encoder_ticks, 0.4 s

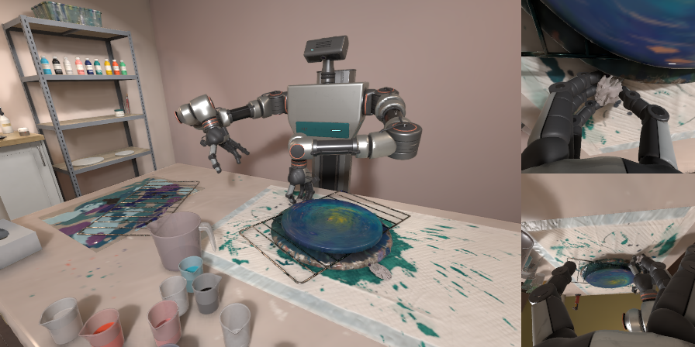R joints 73 44 -61 81 -84 90 37, 608 -214 185, 2 42 -91, -100 6 0, 99, tips 0 -59 145, 23 104 128, 0 58 146, -23 104 128. L joints 75 18 -88 91 -104 88 44, 487 25 21, -1 1 -100, 88 -48 -1, 27, tips 0 23 145, 23 -15 146, 0 -22 147, -23 -9 147. Torso joints 599. Base. Camera 1341 347 466, -82 -47 -33, -49 87 -4
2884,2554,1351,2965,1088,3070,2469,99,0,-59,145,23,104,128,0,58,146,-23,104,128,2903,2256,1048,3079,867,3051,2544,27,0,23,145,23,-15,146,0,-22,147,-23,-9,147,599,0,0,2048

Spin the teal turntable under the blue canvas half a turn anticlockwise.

2883,2555,1351,2966,1088,3069,2469,99,0,-59,145,23,103,128,0,58,147,-23,103,128,2904,2172,1075,2909,864,3049,2651,12,0,17,144,23,-12,145,0,-17,146,-23,-6,145,600,0,0,2048
